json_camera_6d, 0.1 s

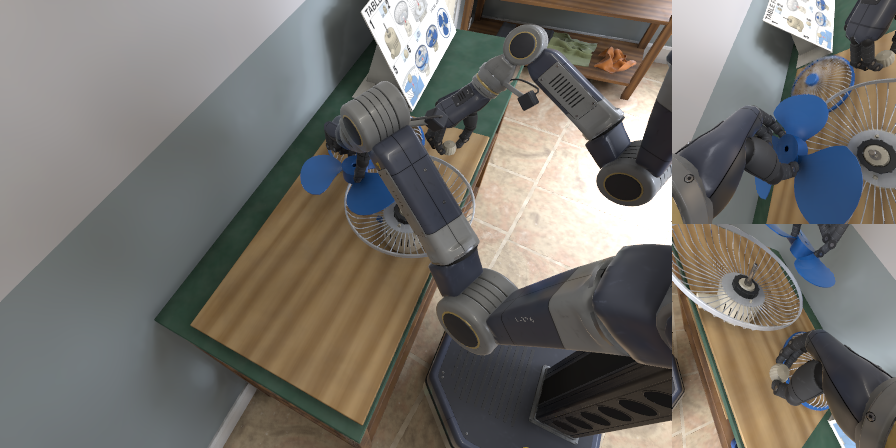R 252 -175 846, 10 55 83, -98 19 -1, 25, tips 15 26 124, 24 65 125, 6 66 125, -10 43 56, -22 41 51. L 34 -112 711, -4 56 83, 18 82 -55, 27, tips 15 -17 124, 15 -73 125, 6 -45 63, -10 -42 56, -22 -42 51. Base. Camera 757, -10 -55 -83
{"right": {"position": [0.252, -0.175, 0.846], "rotation": [0.162, 0.816, -0.555, -0.982, 0.190, -0.008], "gripper": 0.025, "thumb": [0.015, 0.026, 0.124], "index": [0.024, 0.065, 0.125], "middle": [0.006, 0.066, 0.125], "ring": [-0.010, 0.043, 0.056], "little": [-0.022, 0.041, 0.051]}, "left": {"position": [0.034, -0.112, 0.711], "rotation": [0.983, -0.121, 0.135, 0.176, 0.818, -0.547], "gripper": 0.027, "thumb": [0.015, -0.017, 0.124], "index": [0.015, -0.073, 0.125], "middle": [0.006, -0.045, 0.063], "ring": [-0.010, -0.042, 0.056], "little": [-0.022, -0.042, 0.051]}, "base": [0.000, 0.000, 0.000]}

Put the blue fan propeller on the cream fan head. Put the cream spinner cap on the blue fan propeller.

{"right": {"position": [0.252, -0.187, 0.833], "rotation": [0.247, 0.796, -0.553, -0.964, 0.260, -0.056], "gripper": 0.010, "thumb": [0.017, 0.041, 0.120], "index": [0.023, 0.058, 0.123], "middle": [0.006, 0.059, 0.122], "ring": [-0.010, 0.043, 0.056], "little": [-0.021, 0.041, 0.051]}, "left": {"position": [0.082, -0.101, 0.700], "rotation": [0.962, -0.194, 0.190, 0.268, 0.791, -0.550], "gripper": 0.012, "thumb": [0.017, -0.034, 0.121], "index": [0.017, -0.057, 0.122], "middle": [0.006, -0.044, 0.063], "ring": [-0.010, -0.042, 0.057], "little": [-0.022, -0.042, 0.051]}, "base": [0.000, 0.000, 0.000]}
